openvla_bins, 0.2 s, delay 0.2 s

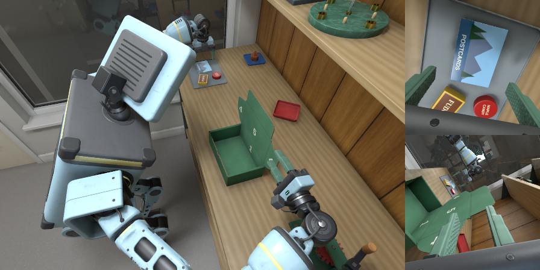R 215 72 667, -29 -73 62, 21 -68 -70, 40. L 6 -444 1322, 4 64 77, 96 -25 16, 104. Base. Camera 816, -4 -64 -77

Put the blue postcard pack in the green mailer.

132 120 131 106 72 175 93 128 128 128 128 128 128 241 128 128 128
